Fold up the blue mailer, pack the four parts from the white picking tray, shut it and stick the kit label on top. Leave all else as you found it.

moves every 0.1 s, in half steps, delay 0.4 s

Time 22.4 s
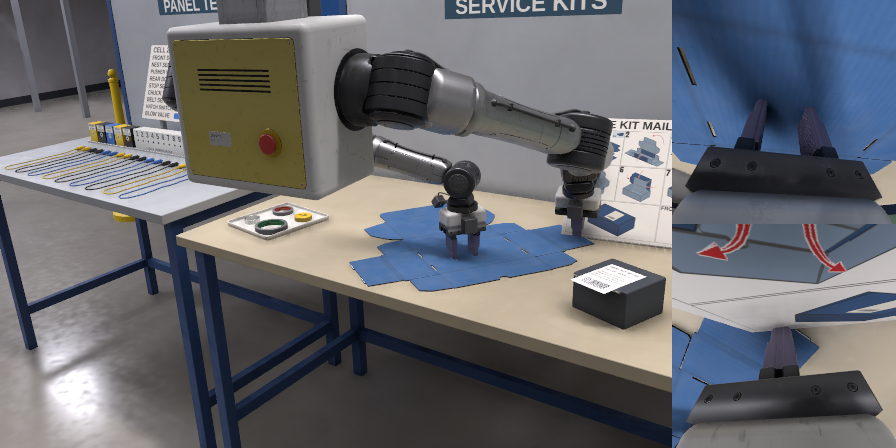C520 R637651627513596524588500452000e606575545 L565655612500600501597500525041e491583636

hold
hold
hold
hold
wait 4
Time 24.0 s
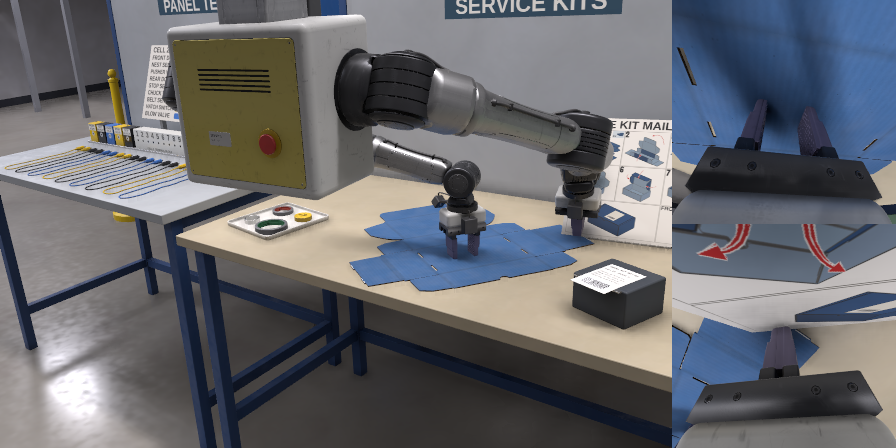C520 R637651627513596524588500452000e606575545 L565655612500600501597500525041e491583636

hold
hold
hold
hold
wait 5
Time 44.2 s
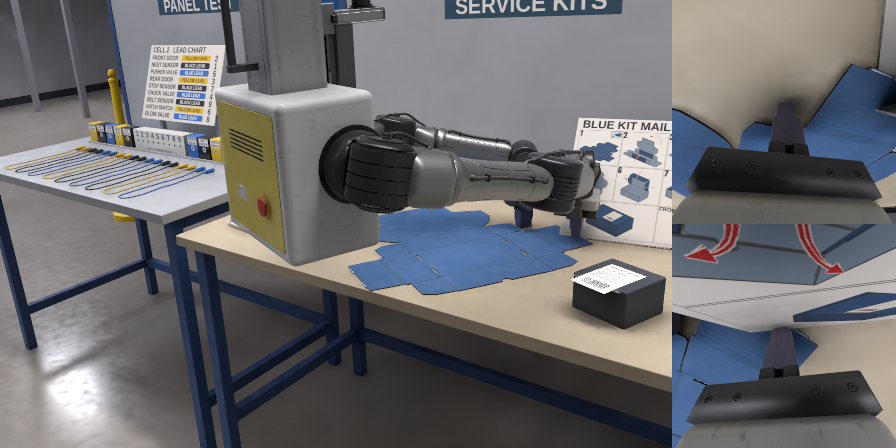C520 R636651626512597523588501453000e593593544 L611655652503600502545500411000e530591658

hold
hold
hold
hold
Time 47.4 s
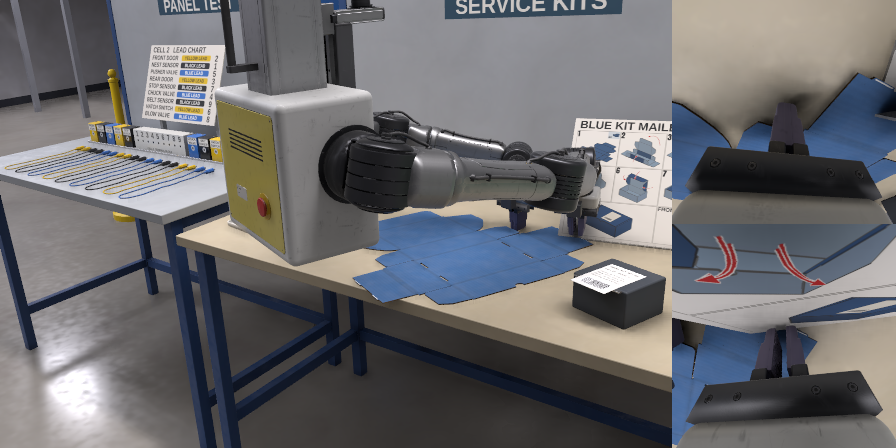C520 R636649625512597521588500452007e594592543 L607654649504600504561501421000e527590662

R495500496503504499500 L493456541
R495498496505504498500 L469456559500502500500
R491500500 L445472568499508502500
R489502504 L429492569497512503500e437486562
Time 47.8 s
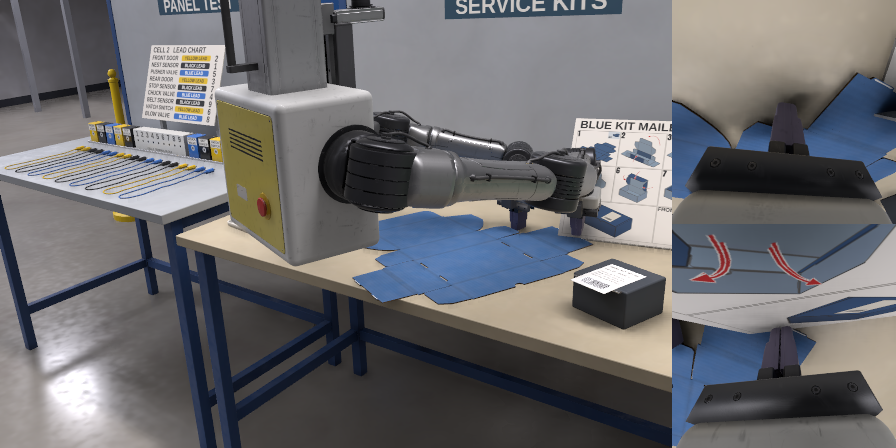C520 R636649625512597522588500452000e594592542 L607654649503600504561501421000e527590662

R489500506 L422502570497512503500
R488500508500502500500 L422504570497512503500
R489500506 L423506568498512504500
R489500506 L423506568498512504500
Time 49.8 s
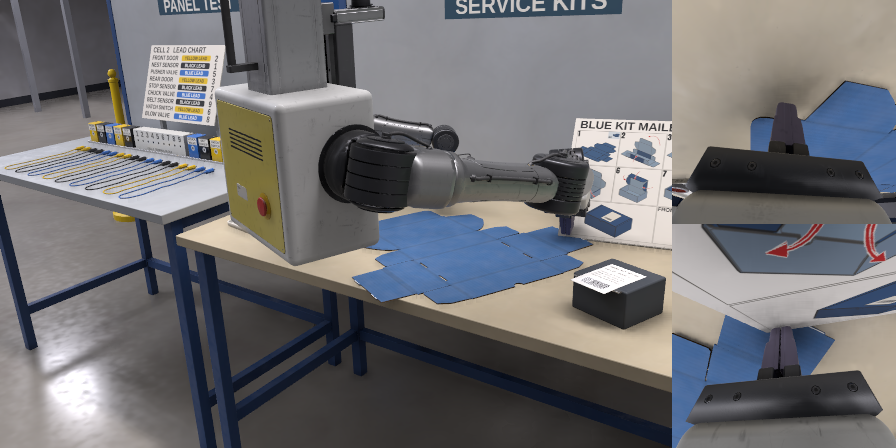C520 R631649628514596524586500449000e595593541 L566651692499600499542500409000e488586690

L486500492500496500500
L487500490500496500500
L488502488500496500500
L487502490500496500500
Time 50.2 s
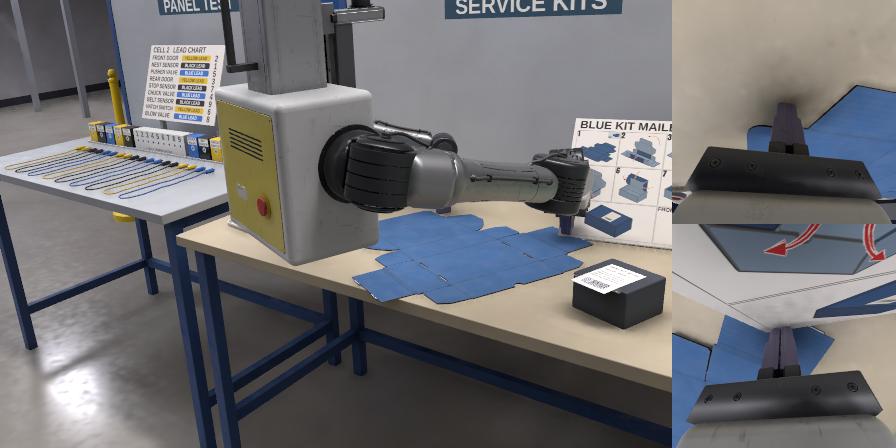C520 R631649628514596524586500449000e595593541 L565655691499600499541500409000e487587690

L485502489499496502500
L484502491499496502500
L483502490499496502500
L483502490498496504500
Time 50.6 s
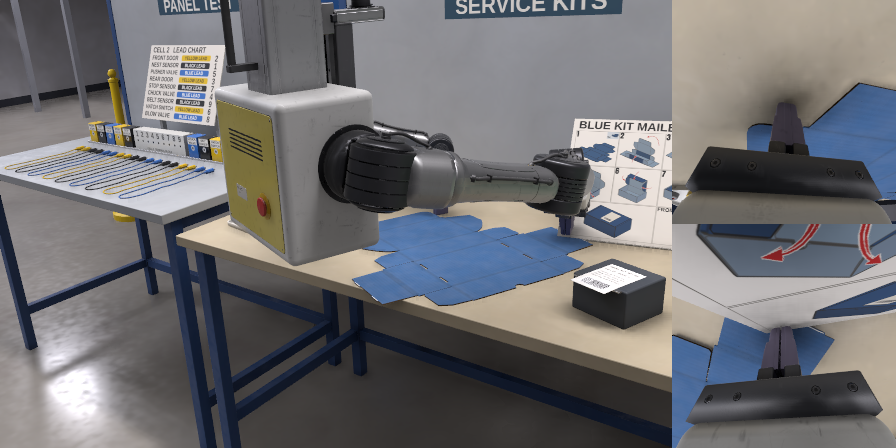C520 R630649627514596524586501449000e595593541 L563655689500600499544500410000e484587691

L483502488498496504500
L482502487498496504500
L482502487498496504500e492496503
L482504487498496505500e495496502
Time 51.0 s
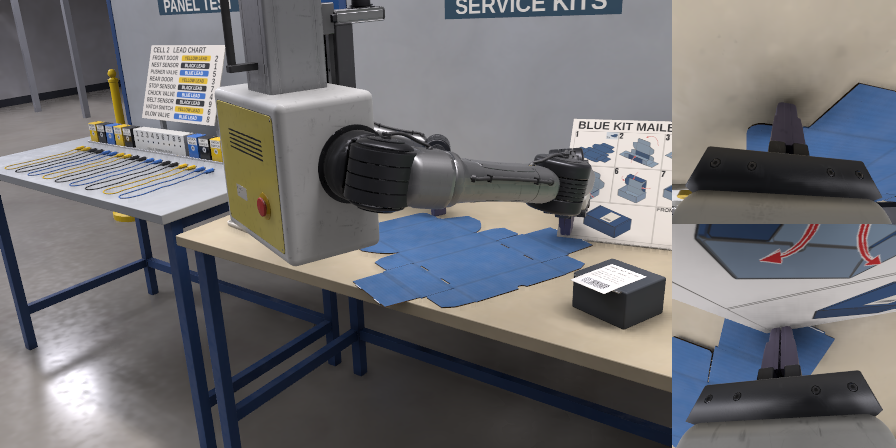C520 R630649626513596524586501450000e595593540 L561655687501600500547499412000e482587691

L482502487498496505500e495496502
L482502485498496504500
L482502485498496504500
L481502485498496505500
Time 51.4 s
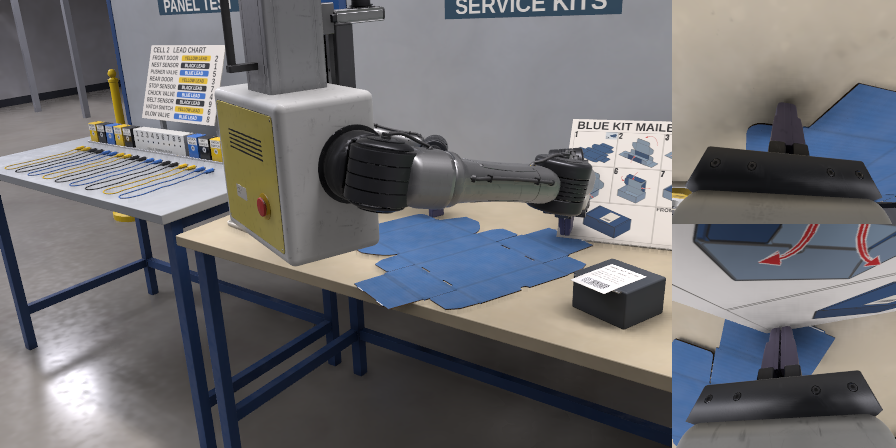C520 R630649626513596523586501450000e595592540 L560655685501600500549499413000e480587692

L481502485498496505500
L481504485498496505500
L482502485498496505500
L487502490
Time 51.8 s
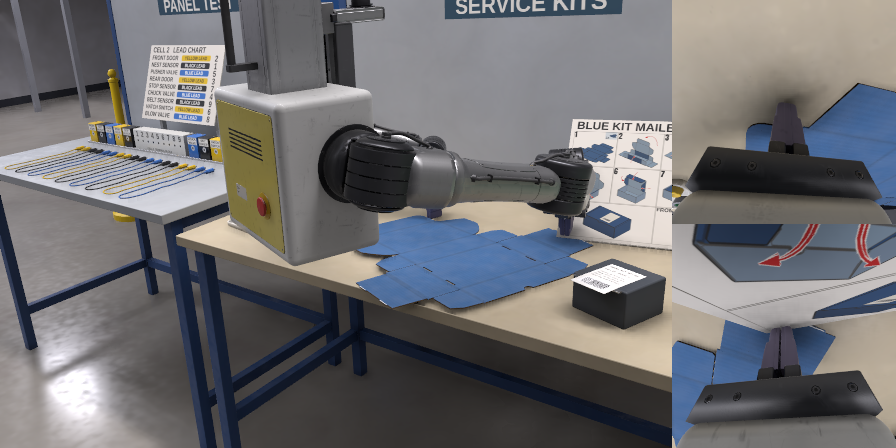C520 R629649625513597523586501450000e596592540 L558655683502600500552499415000e479586692

hold
hold
hold
hold
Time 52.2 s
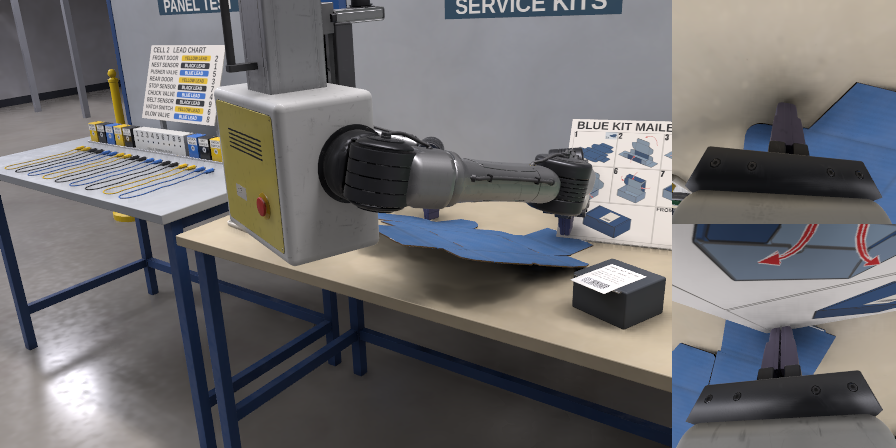C520 R630649626513596523586501450000e595592540 L555655680501600500555500417000e478586693

hold
L500502496
hold
hold
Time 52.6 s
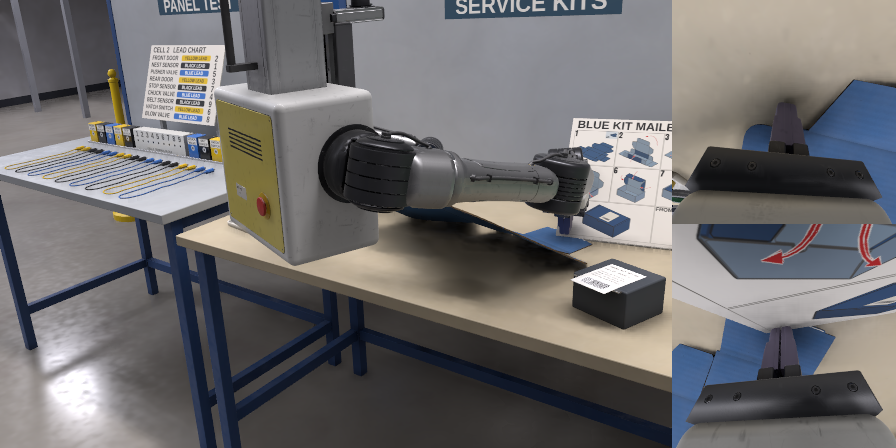C520 R630649627513596524586501450000e595592541 L555655680500600500555500417000e477586693

hold
hold
hold
hold
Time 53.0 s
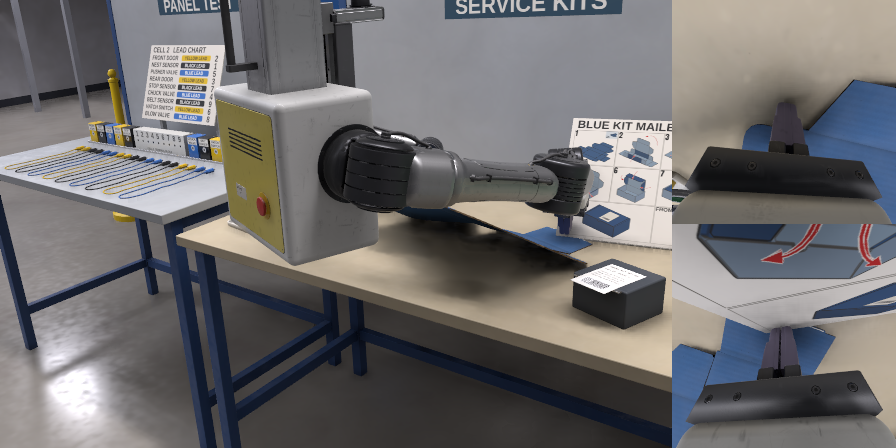C520 R630649627513596524586501450000e595592541 L555655680499600500555500417000e477586693

hold
hold
hold
hold
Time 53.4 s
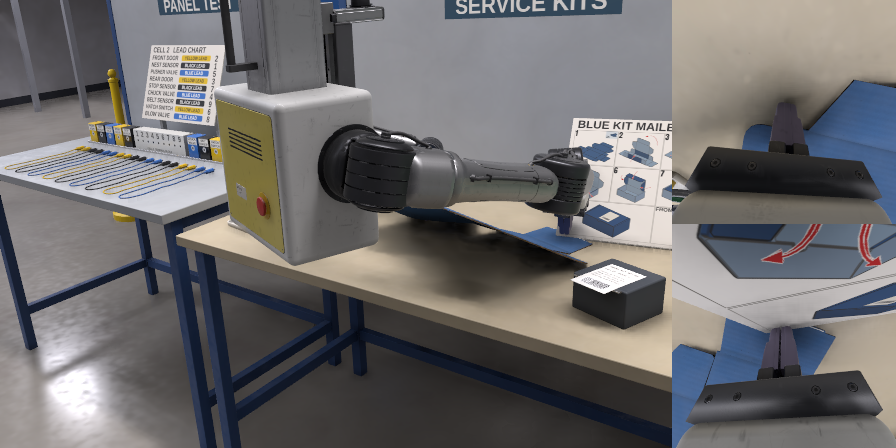C520 R630649627513596524586501450000e595592541 L554655680499600500555500417000e477586693

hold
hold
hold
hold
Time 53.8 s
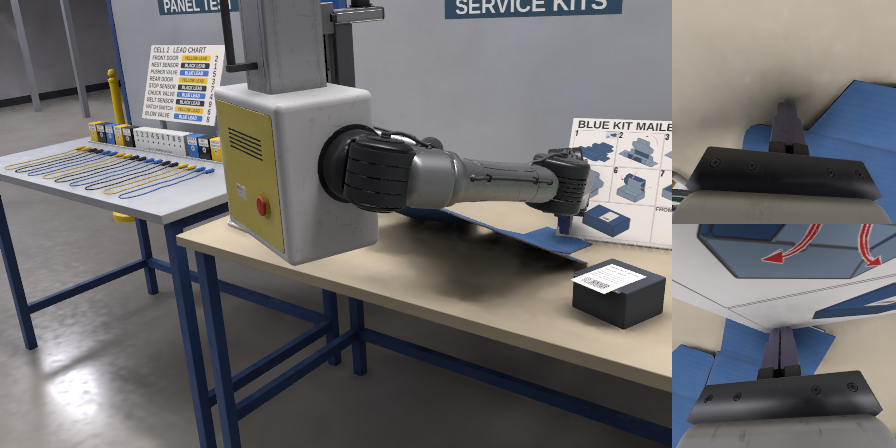C520 R630649627513596524586501450000e595592541 L554655680499600500555500417000e477586693

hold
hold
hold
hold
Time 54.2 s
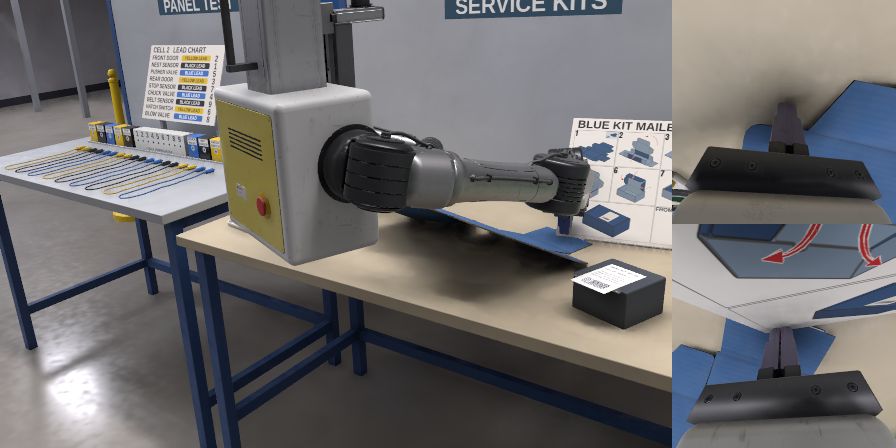C520 R630649627513596524586501450000e595592541 L554655680499600500555500417000e477586693

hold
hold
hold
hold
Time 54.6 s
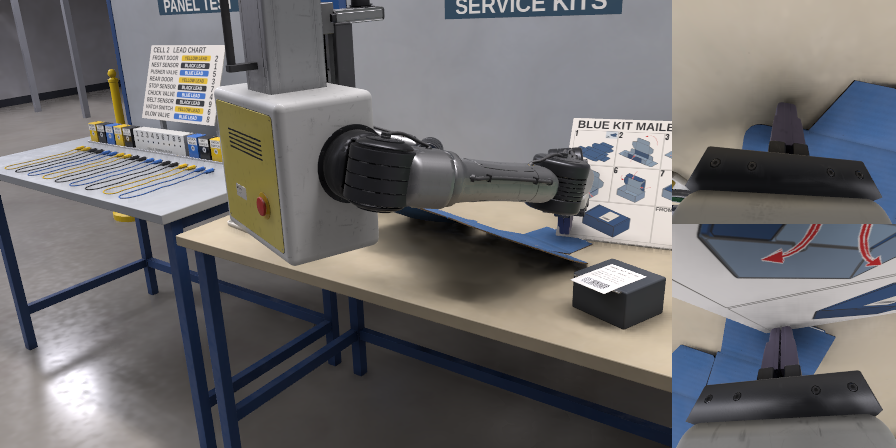C520 R630649627513596524586501450000e595592541 L554655680499600500555500417000e477586693

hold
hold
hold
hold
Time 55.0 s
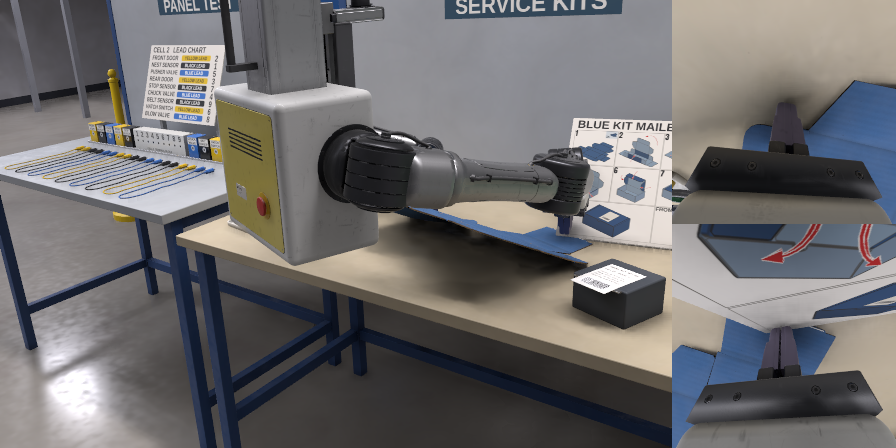C520 R630649627513596524586501450000e595592541 L554655680499600500555500417000e477586693

L512498503
L520488509
L522460510
L515434507498504499510
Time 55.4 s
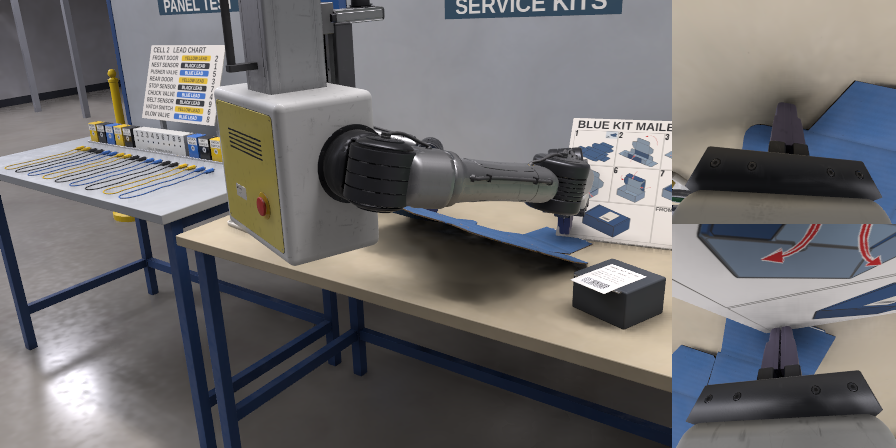C520 R630649627513596524586501450000e595592541 L554655680499600500555500417000e477586693

L505436502498516499509
L496456498499530502516
L489474495499536502500
L490482493498536499525
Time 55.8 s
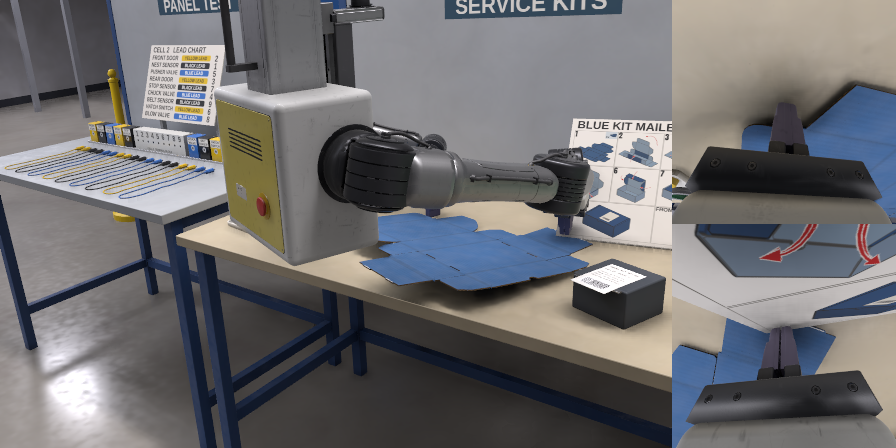C520 R630649627513596524586501450000e595592541 L557652681499600500555500417000e479585692

L489488495498536499500
L489492495499536502519e492488503
L487494494499536502500
L487494494498538499513
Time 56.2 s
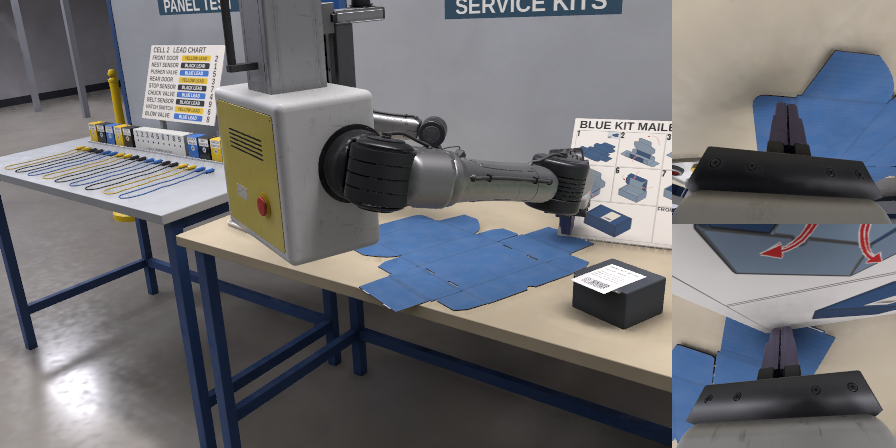C520 R631649628514596524586500449000e595593541 L557641681499600499538499408005e478581693

L485496493498544499500
L484496493498552499520
L480494491497562501500
L477494487497570501525
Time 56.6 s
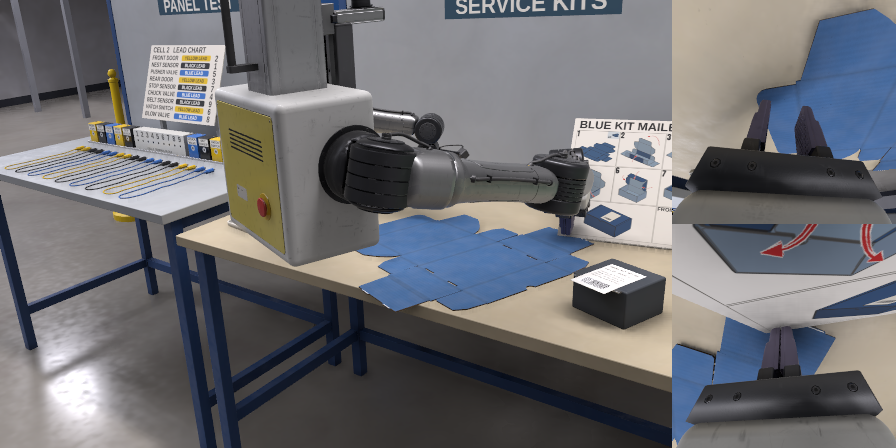C520 R631649628514596524586500449000e595593541 L555639680498600498512499401033e476579694

L475494487498574499500e483488503
L474494488498574499520
L478492490497566501500
L482494492497556501507
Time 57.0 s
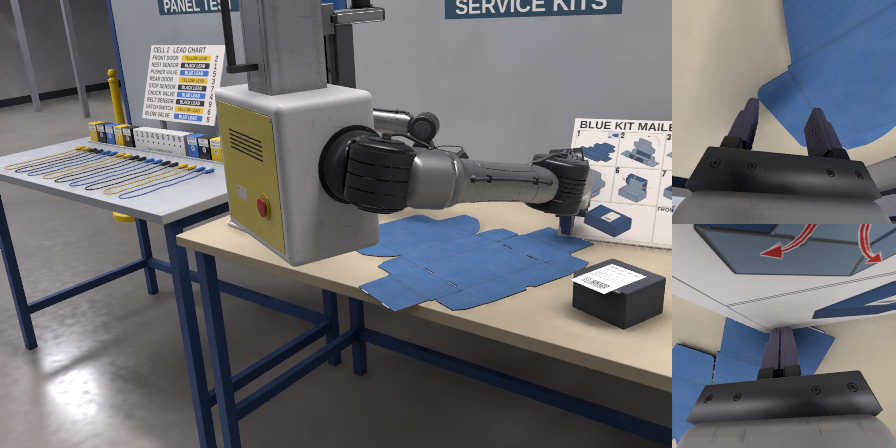C520 R631649628514596524586500449000e595593541 L551638678498600498472497404061e472579695

L487496494498538499500
L493498497498522499500
L496498498500510500500
hold
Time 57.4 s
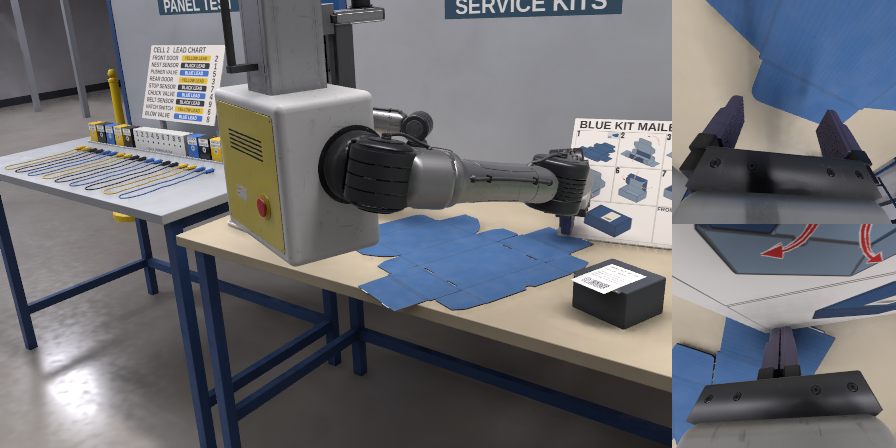C520 R631649628514596524586500449000e595593541 L546636676496600498427496432090e469577695

L500500500500500500500
hold
L502504501
L505520504499502502500
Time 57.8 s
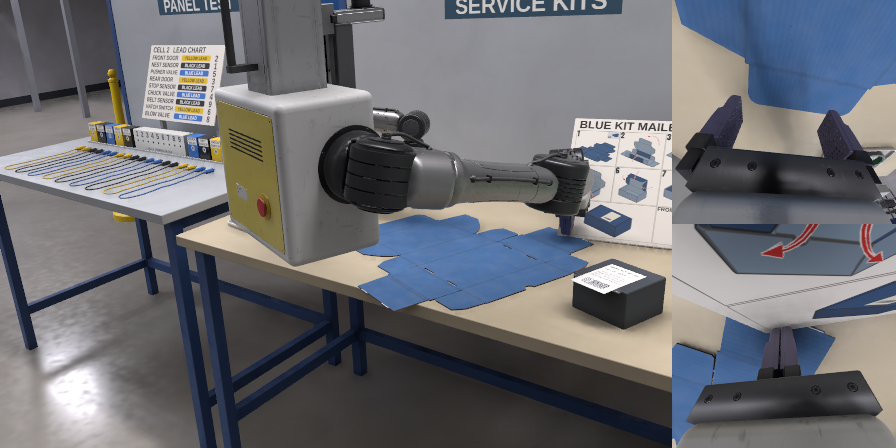C520 R631649628514596524586500449000e595593541 L544635675496600498414496449094e467577695

L506538507
L509550509499502502500
L508556510499502502500
L509554509499504502500
L506546505
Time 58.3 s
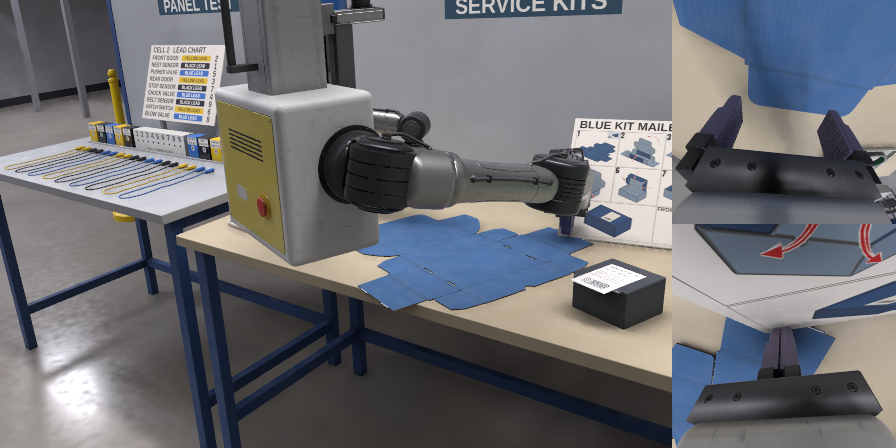C520 R631649628514596524586500449000e595593541 L544637675496600497414495449094e468578695

L503534503
L499522502500500500500e503502499
L495512498
L494504495
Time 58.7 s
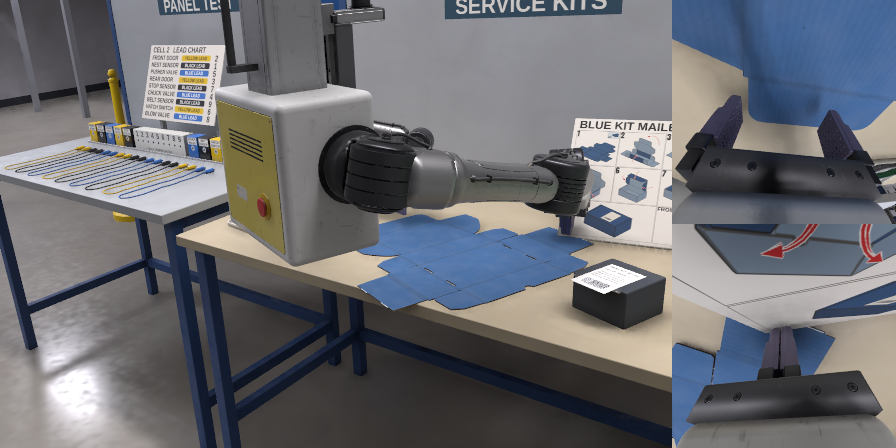C520 R631649628514596524586500449000e595593541 L546649677494600497413493451094e471583694

L489500491500498500500
L488500488500496500500
L488502488500496500500
L486502487499496502500
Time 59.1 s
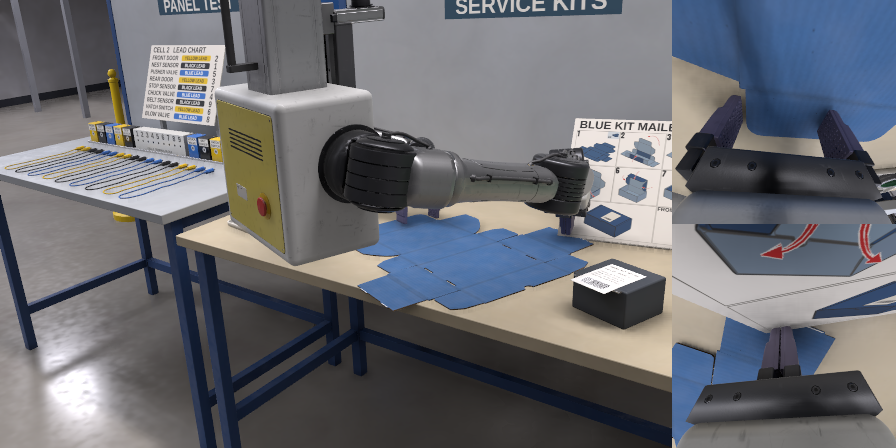C520 R631649628514596524586500449000e595593541 L546654677494600496413493451094e472584694

L486500487499496502500
R505502504501500498500 L486502487499494502500
R506502507 L484502486
L484502486498494504500
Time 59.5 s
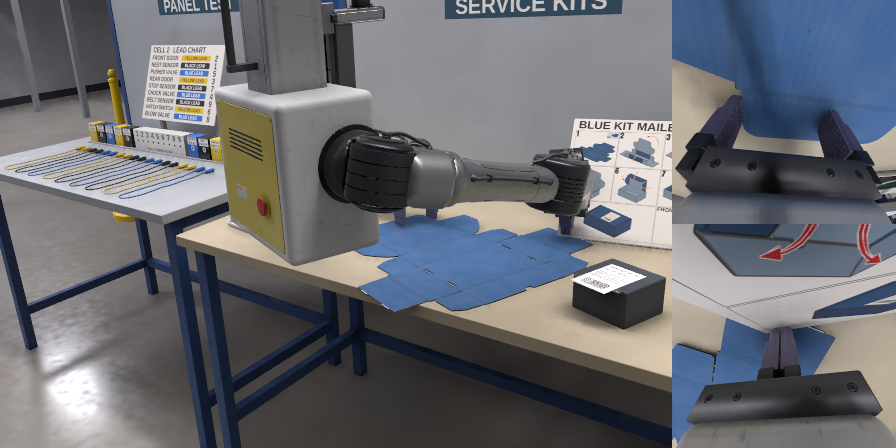C520 R630649627514596524586501449000e595593541 L544654675495600497414494450094e470584694

L483502484498494504500
L483502484498494504500
L483502484498494504500
L483502484498494505500
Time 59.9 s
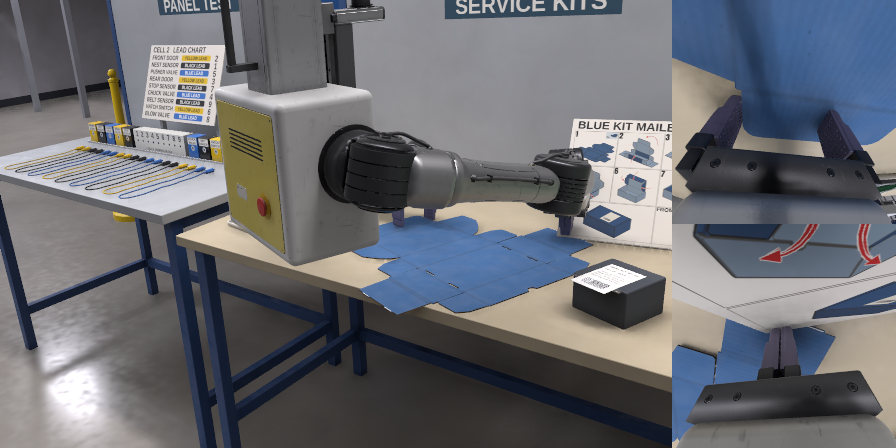C520 R630649626513596524586500450000e595593540 L543654673496600497415495448094e469584694

L483502484498494505500
L483502484498494505500
L482502481498494505500
L482502481498494505500
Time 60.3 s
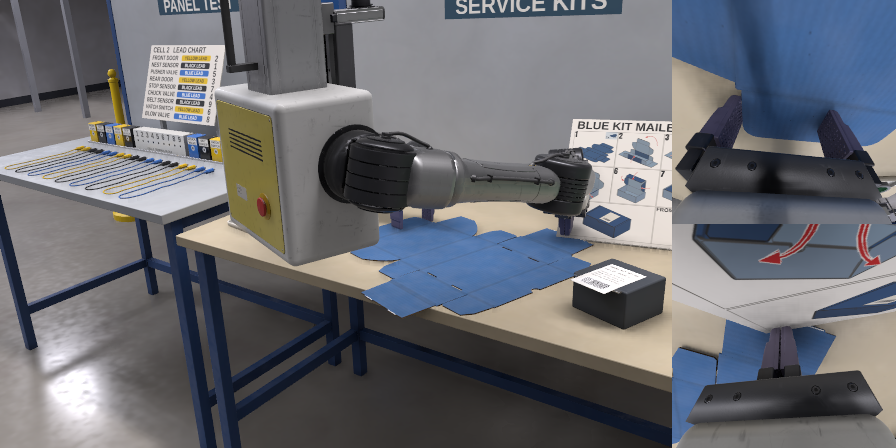C520 R630649626513596523587500450000e595592540 L541654670496600497417495445094e468584694

L482504481496494505500
L482504481496494505500
L482502481498494505500
L482502481498494505500
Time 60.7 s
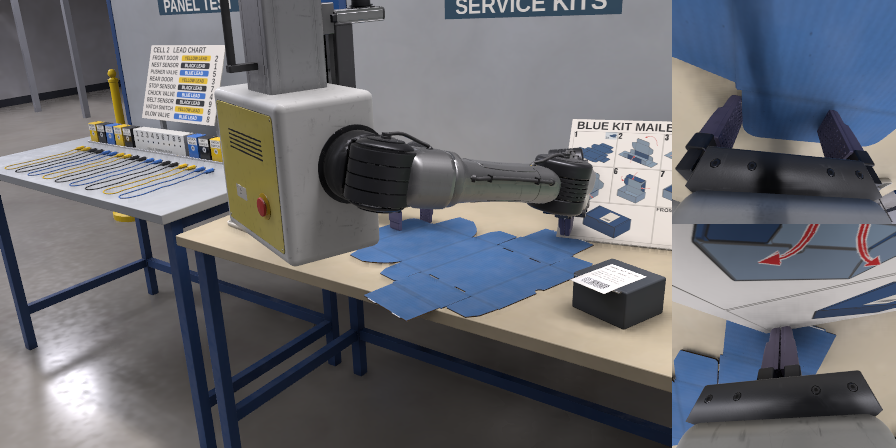C520 R630649625513597523587500450000e596592540 L540654667496600497419495442094e468585694

L480502480
L481502478496494505500
L481502478
R512502523 L482502481495494506500
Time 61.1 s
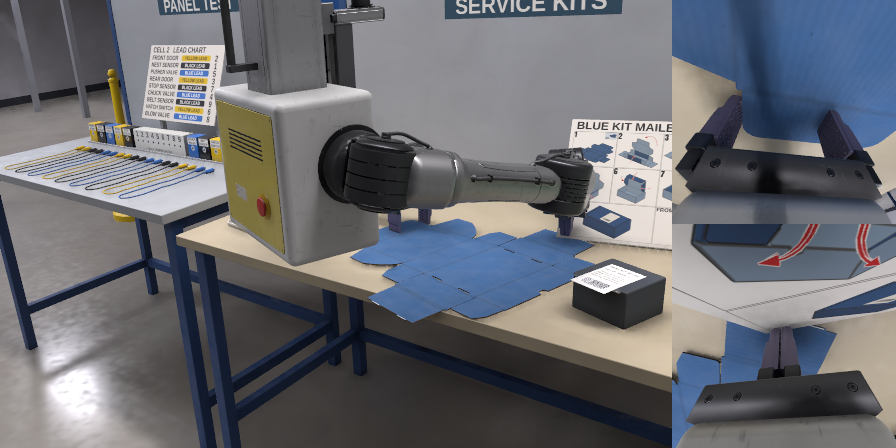C520 R629649625513597522587500450000e596592539 L539654664497600497421496439094e468585694

L482502485
hold
L487504494
hold
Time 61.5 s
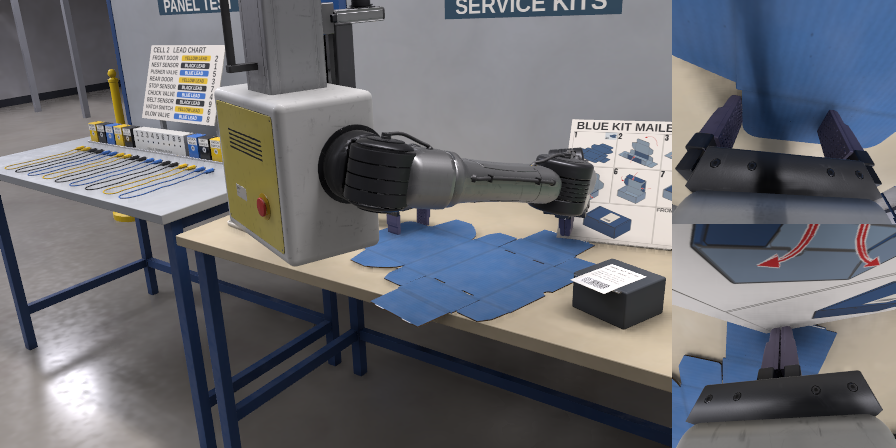C520 R629649624513597522587500450000e596592539 L538654661497600497422496437094e467585694

hold
R511502525 L487500494498496505500
R510502526 L484500491498494505500
R507502527 L481502489498494505500
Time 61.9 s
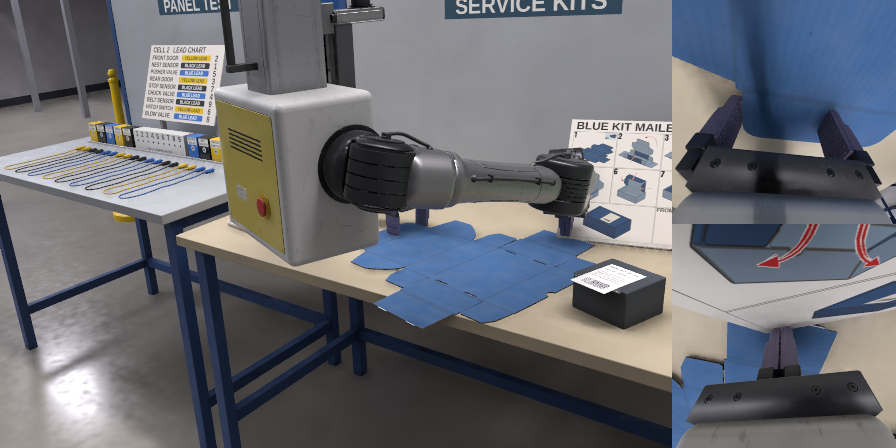C520 R629649624513597522587500450000e596592539 L537654659497600497423495436094e467586694

R507502529 L479502488498494505500
R506502531 L479502488496494505500
R506502531 L476502489496494505500
R507502534 L476502489498494505500
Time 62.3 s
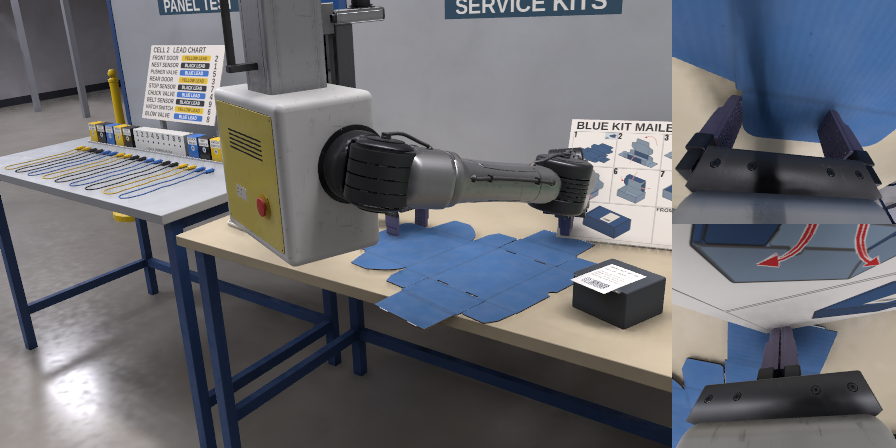C520 R629649625513597522586500450000e596592540 L537654658497600497424495435094e467586694

R507502534 L477502487497494507500
R509502535 L477502487495494506500
R508502536 L477502487495492506500e497496501
R508502536 L477502487
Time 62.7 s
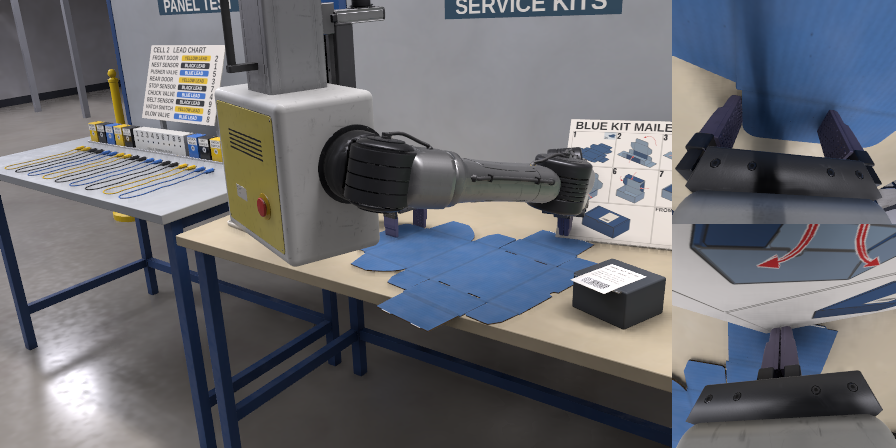C520 R629649625513597522586500450000e595592540 L536654657498600497425496434094e466586694

R507502538 L477502487497494507500
R507502538 L475502487497492507500
R508504541 L475502487
R508504541 L475502487495494506500
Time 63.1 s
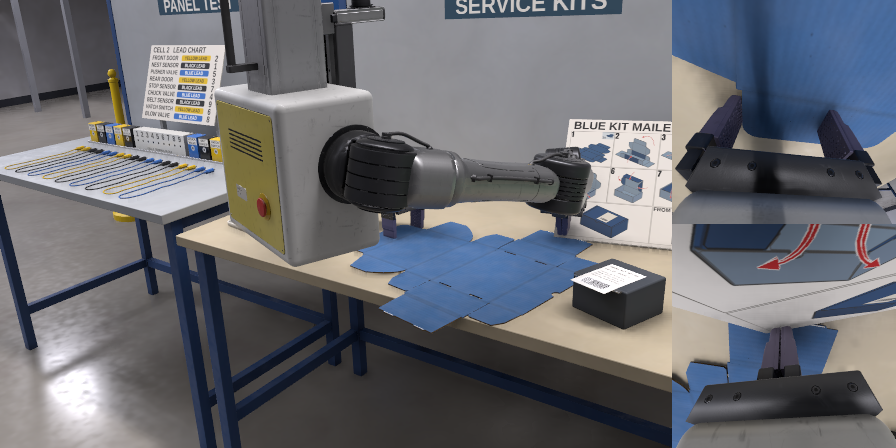C520 R628649626512597521586500450000e595592541 L534654655498600497427496431094e466585695

R500498511500500500500 L501496513500500500500
hold
hold
L500502496499498502500
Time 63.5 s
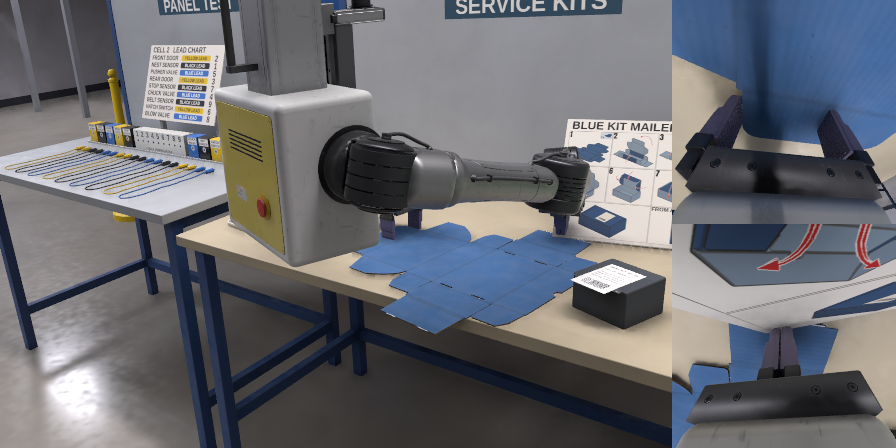C520 R627649627513597521586500449000e595592542 L533654653498600497429497430094e465585695

hold
hold
hold
hold
